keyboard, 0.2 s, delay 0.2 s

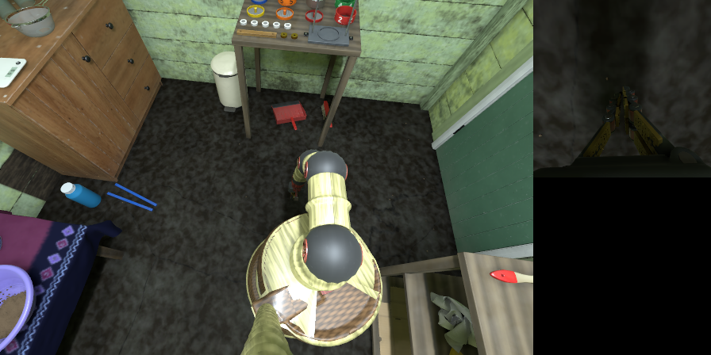R 180 1427 546, -1 100 0, -100 -1 5, 4. Base. Head -25 64. Camera 1492, 0 90 43, 100 0 0

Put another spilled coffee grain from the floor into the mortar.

> d5 z3
